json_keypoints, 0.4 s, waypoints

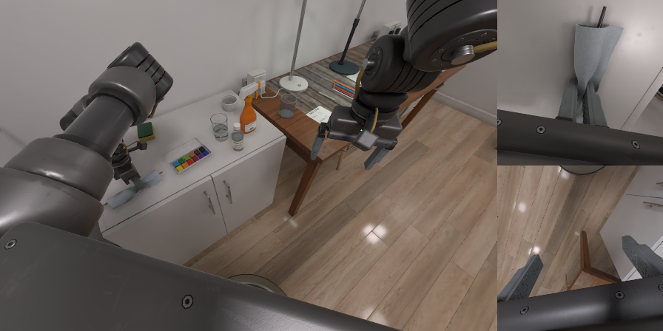R 441 -121 287, 0 0 -100, 0 100 0, 110. L 386 507 15, -6 -8 -100, -58 -81 10, 9. Base. Camera 122 18 620, 59 15 -79, 24 -97 0
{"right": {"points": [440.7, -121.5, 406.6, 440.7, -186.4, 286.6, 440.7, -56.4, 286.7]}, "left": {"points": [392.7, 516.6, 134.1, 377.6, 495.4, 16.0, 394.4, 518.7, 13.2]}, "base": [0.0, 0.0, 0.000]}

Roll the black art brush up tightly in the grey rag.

{"right": {"points": [440.9, -121.1, 406.6, 441.0, -186.1, 286.6, 441.0, -56.1, 286.6]}, "left": {"points": [389.9, 512.5, 162.1, 380.8, 499.4, 42.4, 396.4, 521.2, 41.8]}, "base": [-0.1, 0.0, 0.001]}
